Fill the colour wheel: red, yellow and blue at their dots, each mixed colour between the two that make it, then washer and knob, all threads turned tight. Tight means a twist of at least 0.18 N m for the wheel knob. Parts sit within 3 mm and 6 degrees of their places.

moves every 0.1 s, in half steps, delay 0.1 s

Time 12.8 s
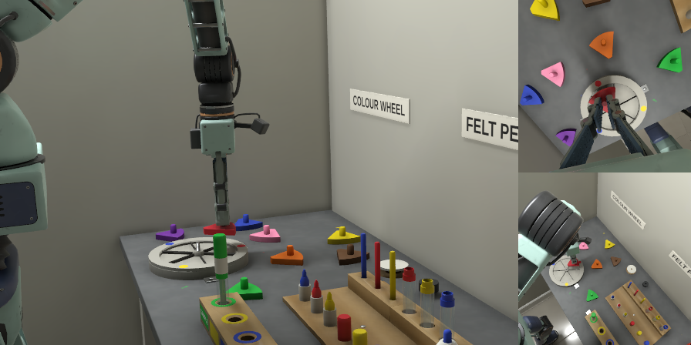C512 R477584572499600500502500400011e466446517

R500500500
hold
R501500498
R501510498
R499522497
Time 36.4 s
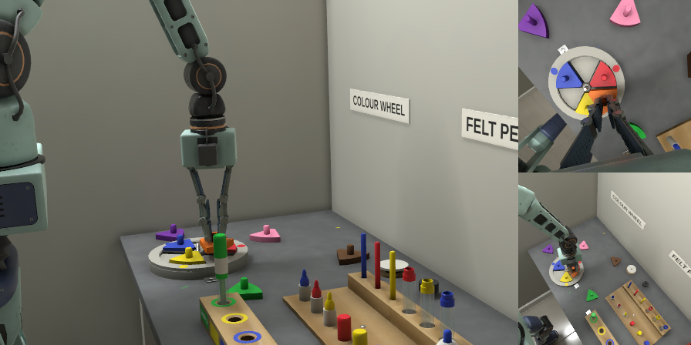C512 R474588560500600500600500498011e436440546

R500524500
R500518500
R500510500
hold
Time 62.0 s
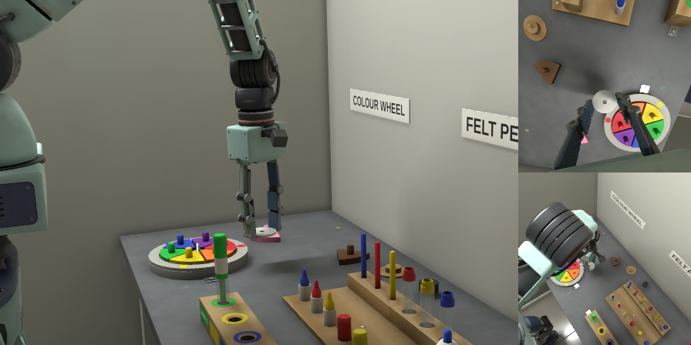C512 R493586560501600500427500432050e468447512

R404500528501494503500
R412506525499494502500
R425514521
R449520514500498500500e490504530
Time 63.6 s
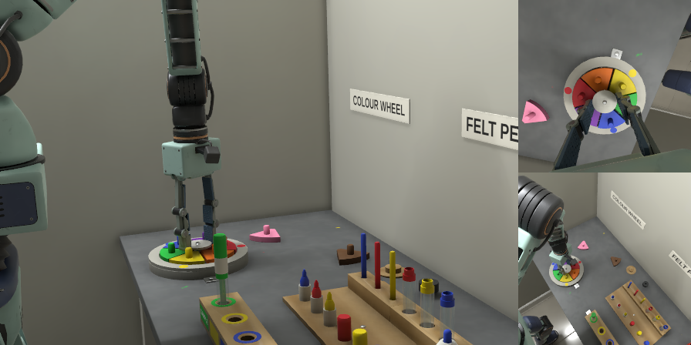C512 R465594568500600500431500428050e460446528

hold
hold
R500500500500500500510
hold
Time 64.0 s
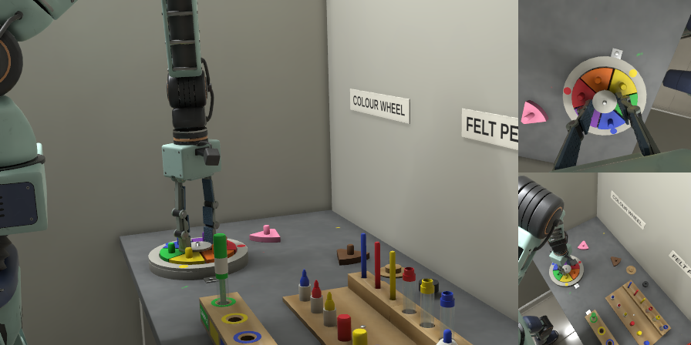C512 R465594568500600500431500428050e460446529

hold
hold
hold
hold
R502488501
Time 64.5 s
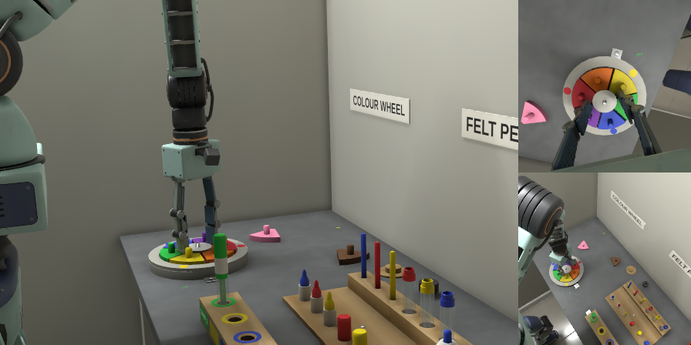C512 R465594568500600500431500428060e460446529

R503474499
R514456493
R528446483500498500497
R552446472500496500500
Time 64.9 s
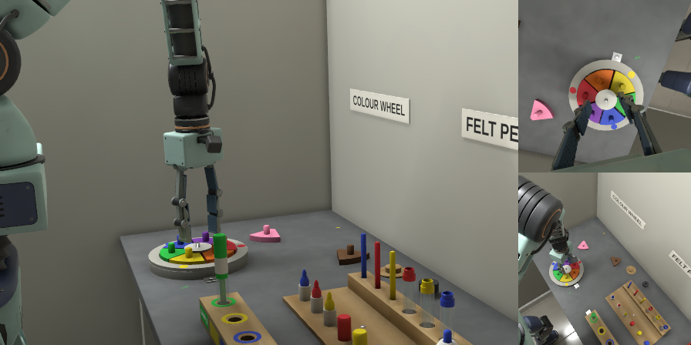C512 R467587567501600500431500428060e459443524

R572454460500496500495
R583460456
R583462456500498500500
R583462456500496500500
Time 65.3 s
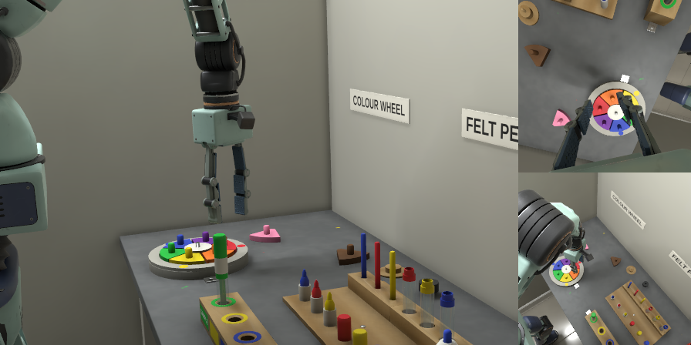C512 R483577558501600500433500426055e461438509

R583460456500496500495
R583462456501496498500
R583462456501496498500
R583464454
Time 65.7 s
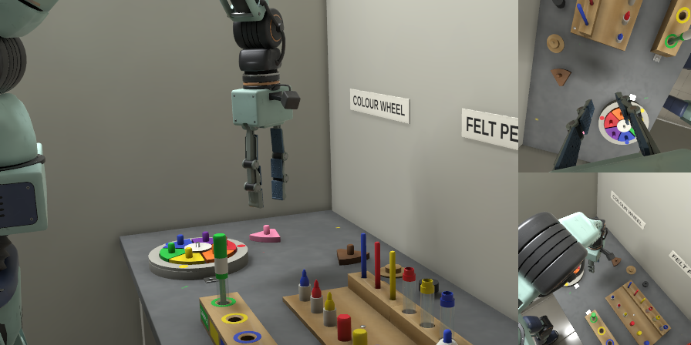C512 R501568548501600501435501424050e463438497

R585468455498496499497
R586472453
R586478453501496498500
R589486452501496498500
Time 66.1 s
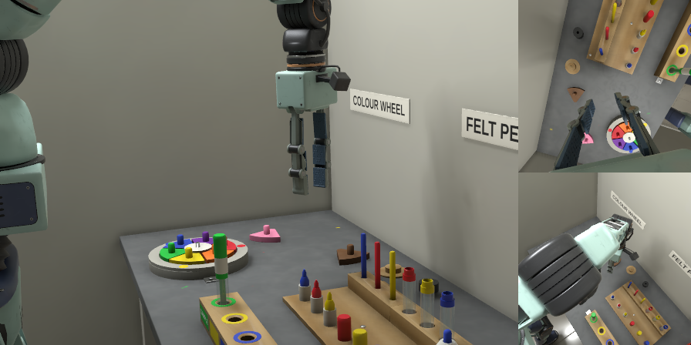C512 R520561538501600500437501422047e466441489

R589492452
R590496452499496497500
R591500451499496497500
R589502450499496497500
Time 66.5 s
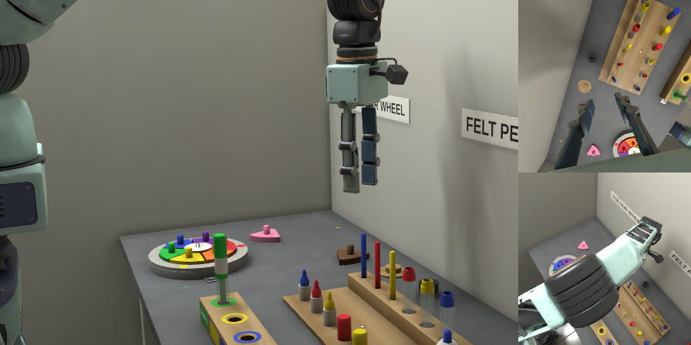C512 R539559527501600501440501420047e472449484

R586508453501496498500
R575530459
R561558466499498497500
R537582483
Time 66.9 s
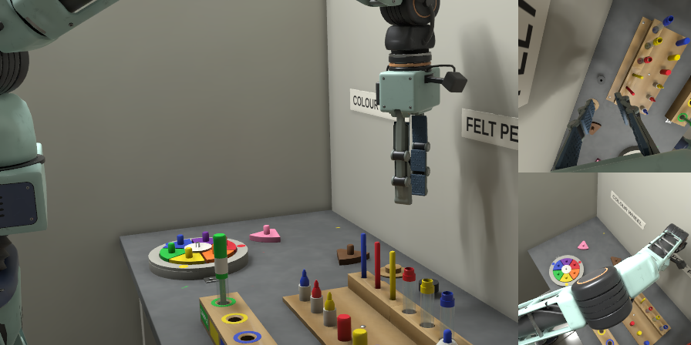C512 R557564517501600501441501419047e480461482

R513594494
R502594501
R499584502
R499560502
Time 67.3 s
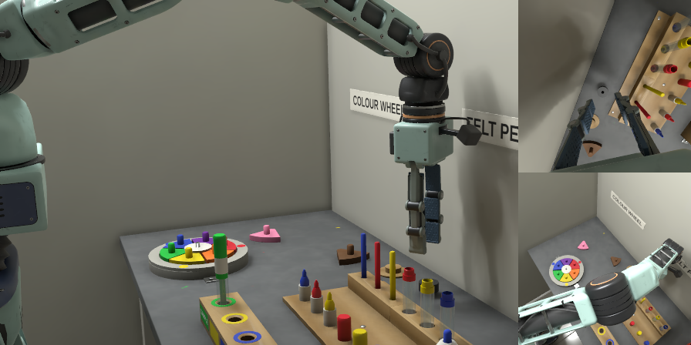C512 R560583515501600500442501419047e486474483

R500534500
R500514500
hold
hold
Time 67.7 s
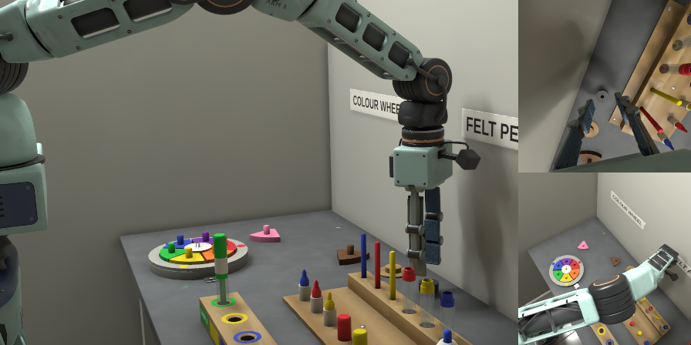C512 R560590515502600500442501419047e488479484

hold
R502508501
R504520501
R506532502501500498500
R506538502
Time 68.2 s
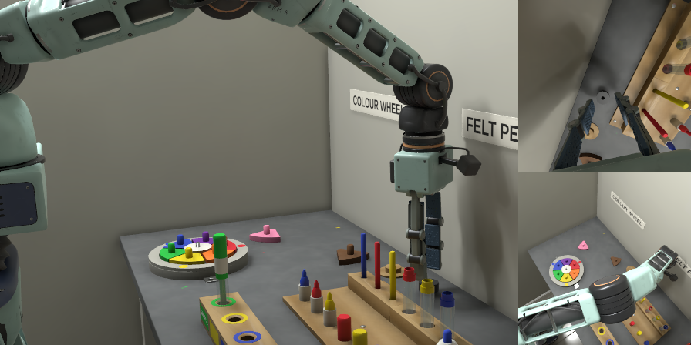C512 R560593515502600500442502419047e488481484

R504534501501500498500
R503524499
R501512498
hold
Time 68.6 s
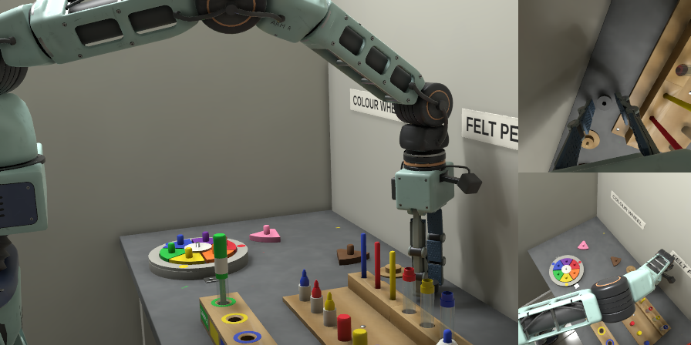C512 R561600515503600501442503419047e489485485

hold
R500498500500500500460
R500500500500500500460
R500500500500500500460
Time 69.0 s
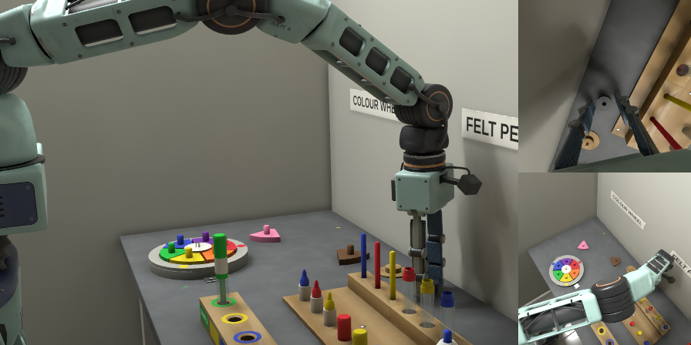C512 R561600515503600501442503419042e489485485

R500500500500500500464
hold
hold
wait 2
R500486500
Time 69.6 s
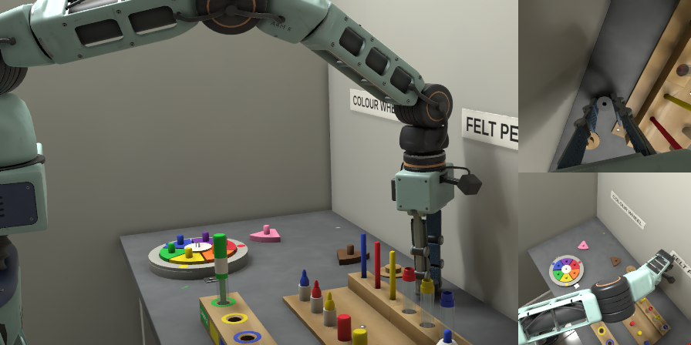C512 R561600515503600501442503419030e489485485

R500470500e496484490
R498444499
R500422500
R500406500
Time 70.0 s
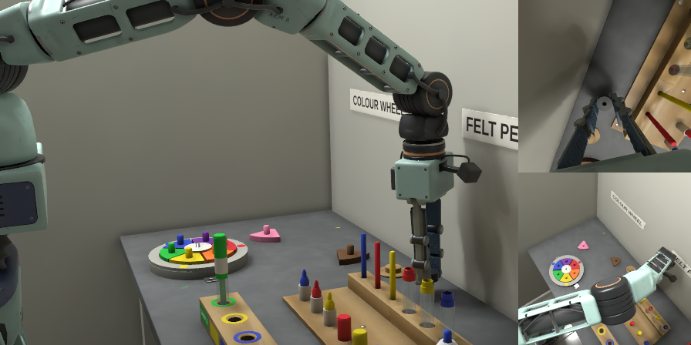C512 R561593515504600501442503419030e488481483

R500400500
R497394501499498502500
R486400507499494502500
R461420521500480500500
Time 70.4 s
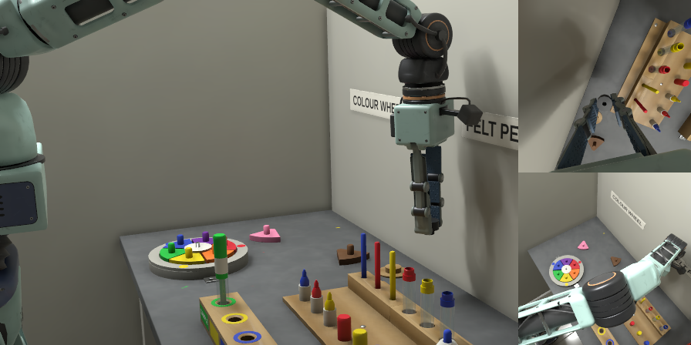C512 R561571515504600501442503418030e484469482

R435444534500466500500
R417470544499458502500
R411490550499454502500
R409502549499454502500
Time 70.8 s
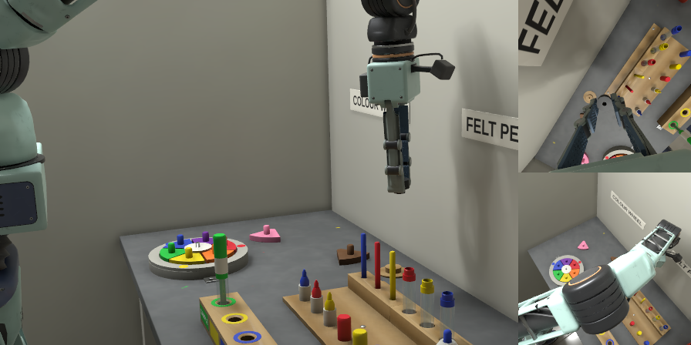C512 R548558522504600501462503407030e476454481

R406502551499454502500e475468497
R406506551499454502500e478474500
R406512551499452502500e483478506
R409518549499454502500e488484508
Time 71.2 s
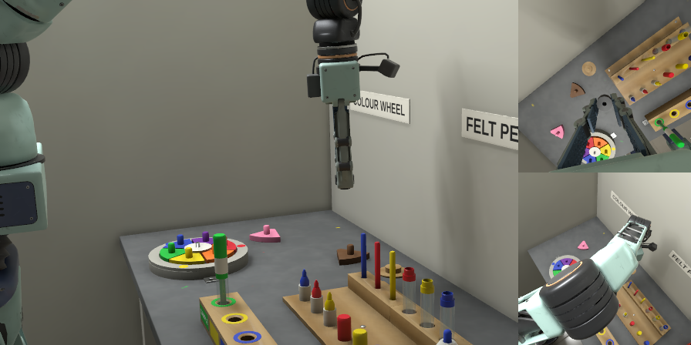C512 R528559534503600501497501400030e470446480

R409524549499454502500
R411530548499456502500
R412536547499456502500
R412540547500456500500
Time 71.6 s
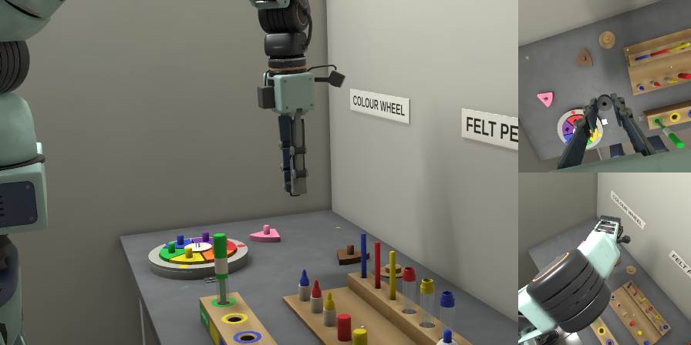C512 R508564545502600501531500405030e468443484

R415540545500458500500
R414540547500458500500
R414540547499456502500
R415540545499456502500
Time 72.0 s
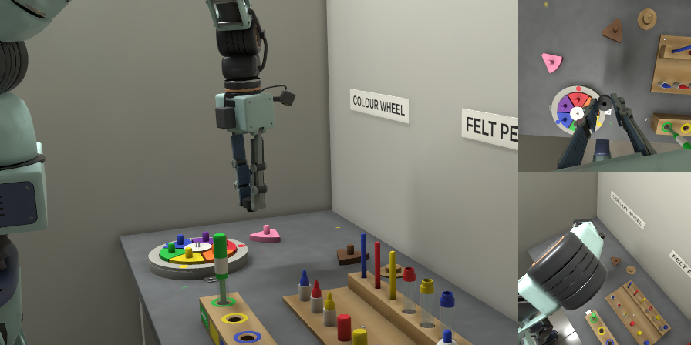C512 R489573555502600501561500421030e469444492

R413542545502458501500
R423542542502462501500
R437542533500468500500
R459538522500478500500e514528536
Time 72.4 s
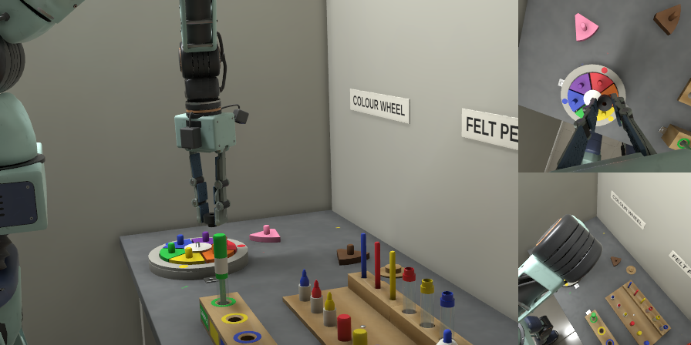C512 R471582565501600502583500444030e471448504

R480528511500490500500e511522520
R492514503e508512507
R500504500e502502501
Re501498498
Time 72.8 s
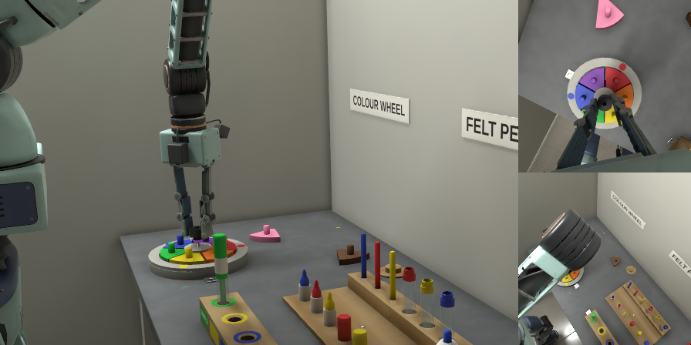C512 R465588568501600501588499453030e473453510

R500500500
hold
hold
R500504500
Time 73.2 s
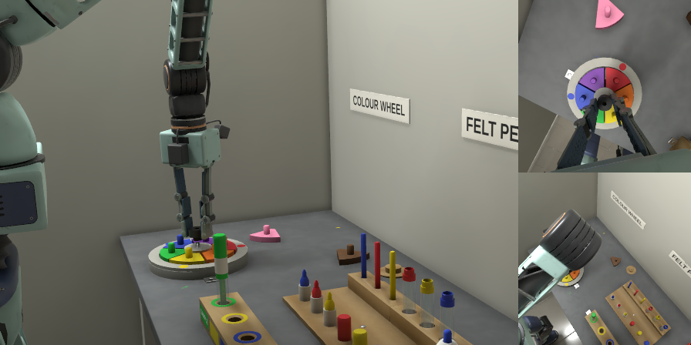C512 R465588568501600501588500453030e473452510

R500510500499500502500
R500514500
R500512500
R500508500
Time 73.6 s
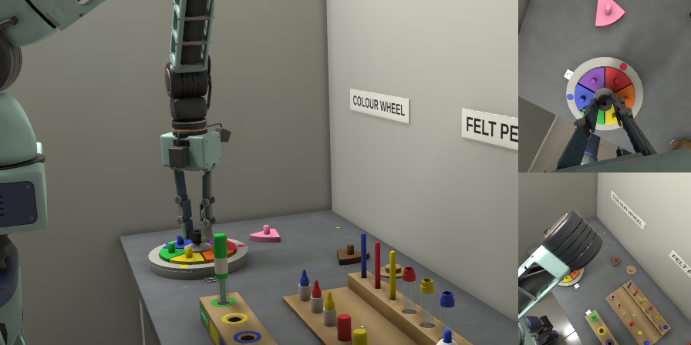C512 R465590568500600501588500453030e474454511

hold
hold
R500504500500528500500
R500504500500558500500
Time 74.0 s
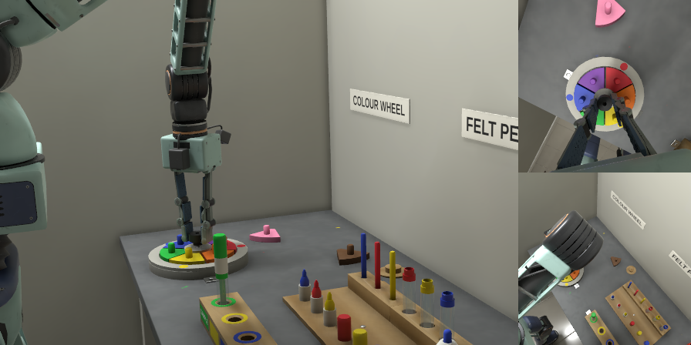C512 R465591568500600501588500453030e475454511

R500504500500582500500
R501504498501600503500
R501504498501610503500
R501504498499612502500
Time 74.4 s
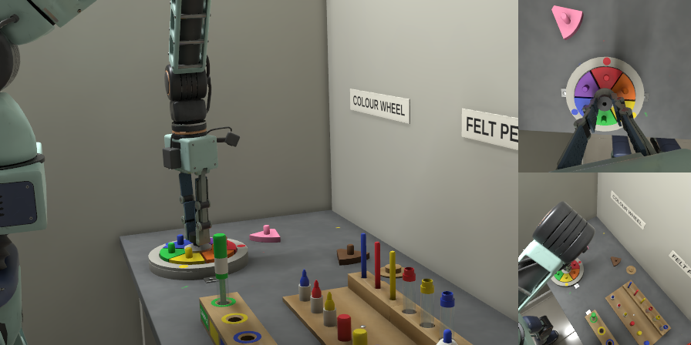C512 R465591568501600502548501412030e471451515

R500504500499610502500
R501504498499610502500
R501504498501610503500
R501504498501610503500
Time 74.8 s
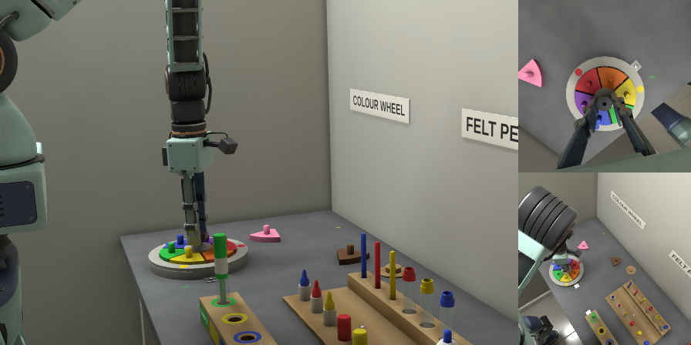C512 R465591568501600501467502406030e464446522

R501504498499612502500
R501504498499612502500
R501504498499610502500
R501504498499610504500
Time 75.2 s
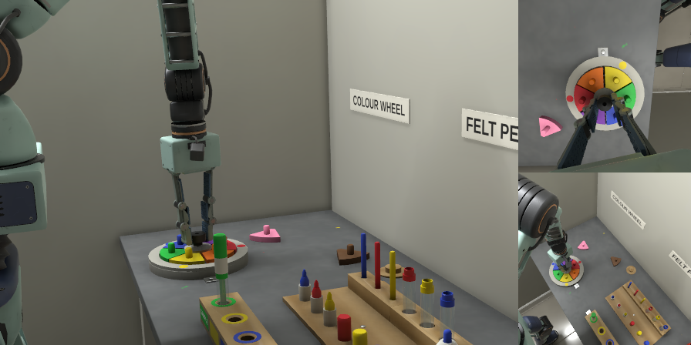C512 R465591568501600502408502461030e457442528

R501504498500612504500
R501504498501610503500
R501504498499610502500
R501504498500610504500
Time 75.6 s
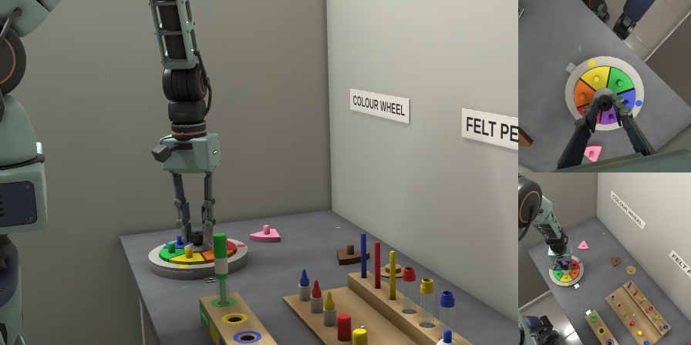C512 R465591568501600502409500541030e450441534

R501504498501610503500
R501504498501610503500
R501504498501610503500
R501504498501610503500e482502517
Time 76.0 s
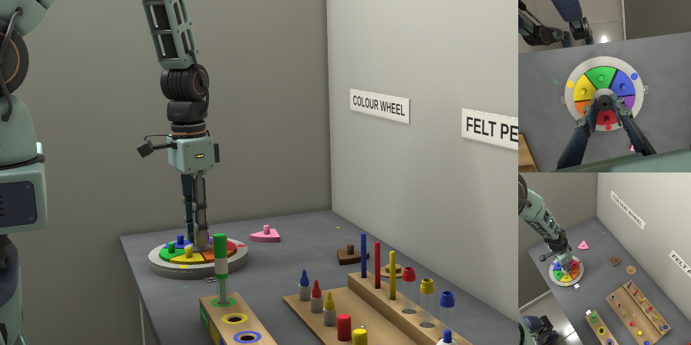C512 R465591568501600501468499595030e445440540

R501504498501610503500
R501504498501612503500
R501504498501612503500
R501504496499610502500
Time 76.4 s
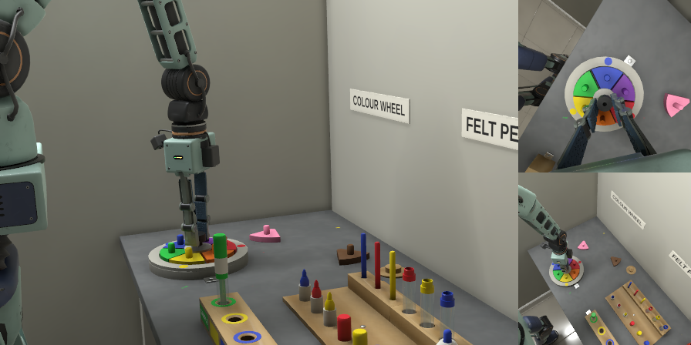C512 R465591569501600501548498587030e440440544

R501504496499610502500
R501504496499612502500
R501504496499610502500
R501504496499606502500
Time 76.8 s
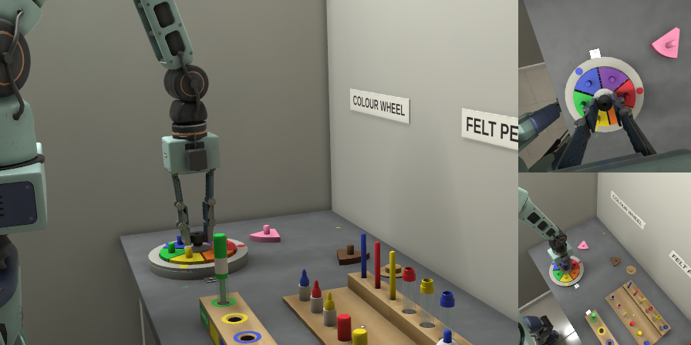C512 R465591569500600502597499523030e434441549

R501504496499592502500
R501502496499572502500
R501502496500542500500
hold
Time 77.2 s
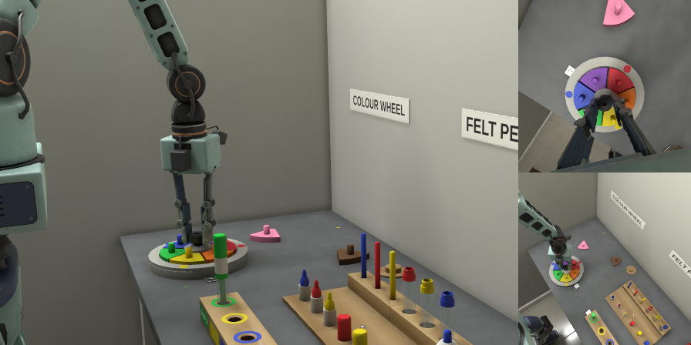C512 R465591569501600502590500457030e428442553

hold
R501502496499502502512
hold
hold
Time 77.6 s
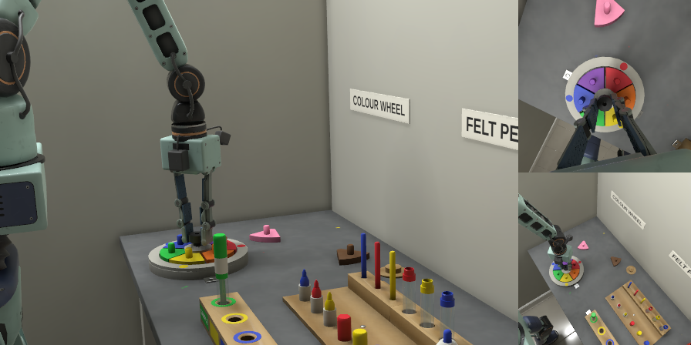C512 R465591569500600502587501451031e427443554

hold
R500500500500496500500
R500502500501472498500
R500500500499444497500
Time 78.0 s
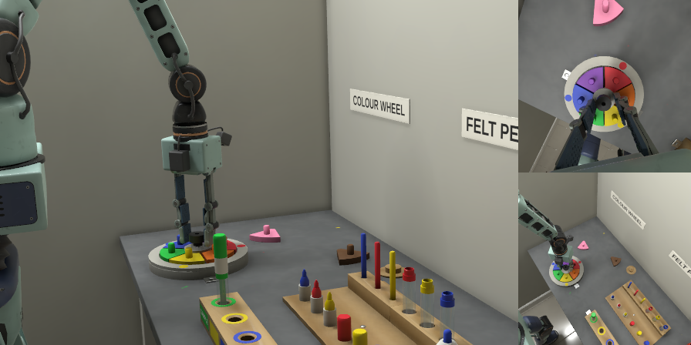C512 R465591568500600501588501452042e428443554

R500500500498418499500
R501500503500400500500
R502500501500394500500e538492470
R500498500501392498500
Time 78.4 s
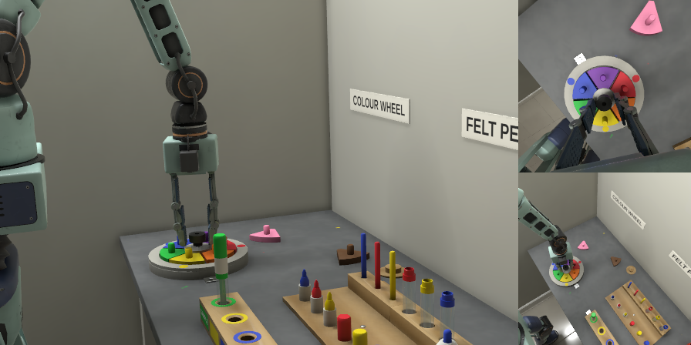C512 R465591568500600501600500508042e432442550

R499500502501392498500
R498500499498394499500
R500500500498394499500
R500500500500392500500
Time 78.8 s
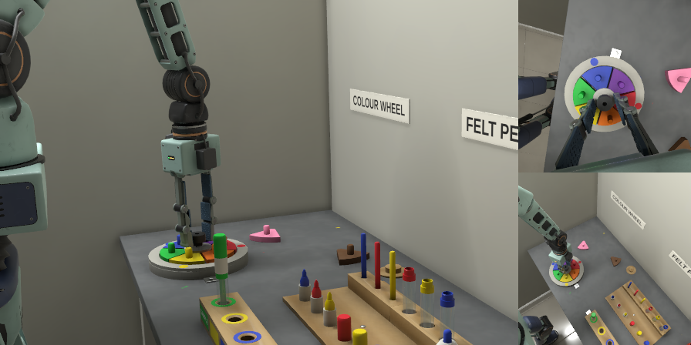C512 R465591568501600501561499579042e439441545

R500500500500392500500
R500500500500392500500
R499500502500392500500
R500500500500392500500
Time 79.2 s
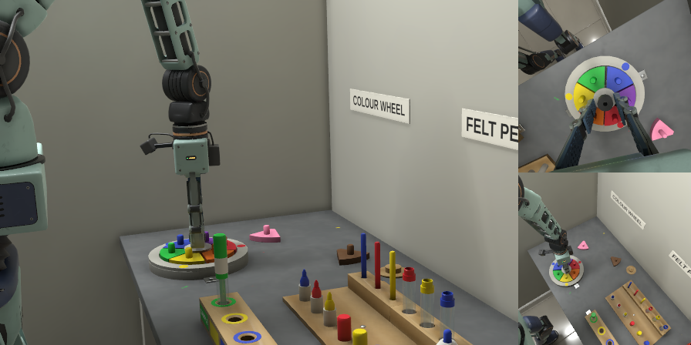C512 R465591568500600501484499599042e444441540

R500500500501394498500
R500502500501392498500
R498502499498394499500
R500500500498394499500
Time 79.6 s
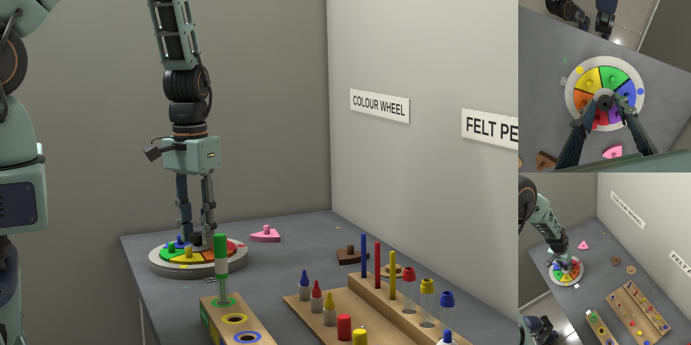C512 R465591568500600501416500554042e450441535

R500500500500392500500
R501500498500392500500
R500500500500392500500
R500500500500394500500
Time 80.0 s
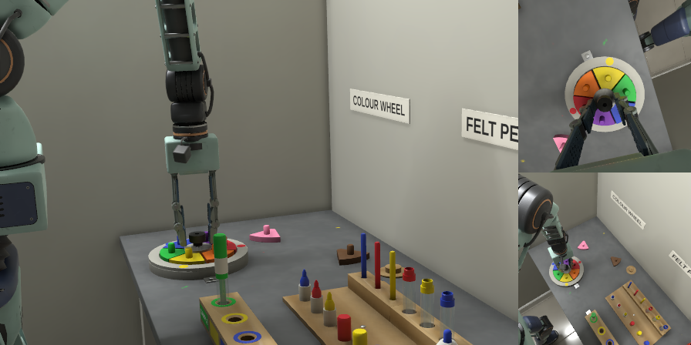C512 R465591568500600500403500475042e457443530

R500500500500392500500
R500500500500392500500e537518467
R500500500501392498500
R502500501501392498500
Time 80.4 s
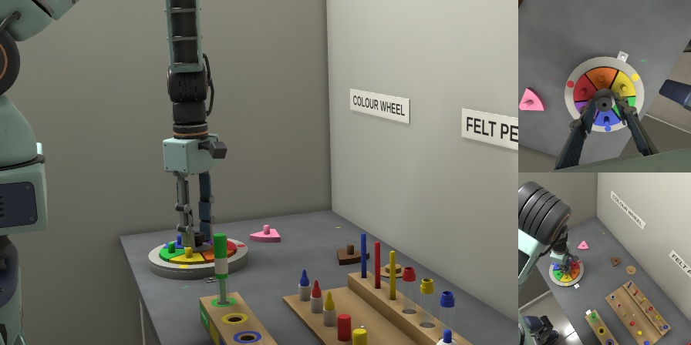C512 R465591568500600500452500412042e464446523

R500502500500392500500
R500502500500392500500
R500500500500392500500
R498500499500394500500
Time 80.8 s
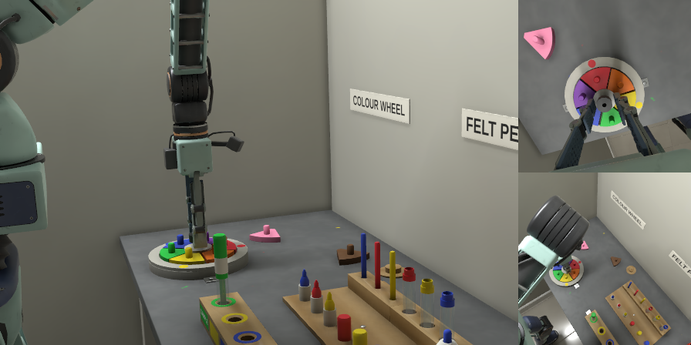C512 R465592568500600500532500405042e470451517

R500500500500410500500
R500500500500432500500e519522480
R500500500500462500500
R500500500
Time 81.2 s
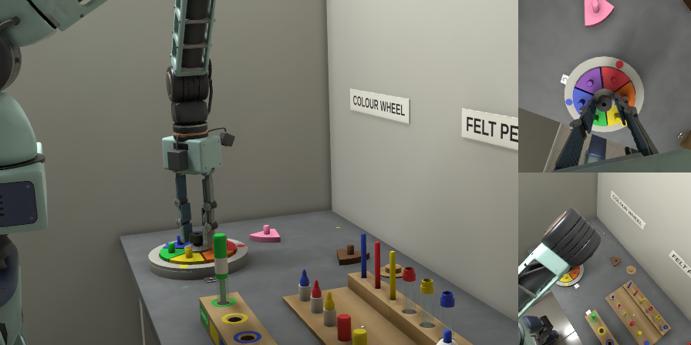C512 R465591568500600500585500447042e475455512

hold
R500500500500500500460
R500500500500500500460
R500500500500500500460
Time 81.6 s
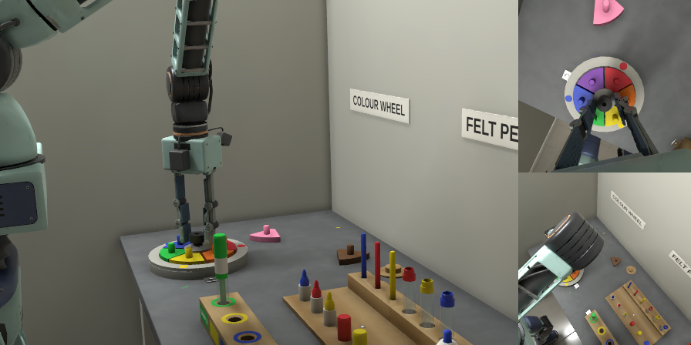C512 R465591568500600500587500451040e475456511

hold
hold
hold
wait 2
R501500498500528500500
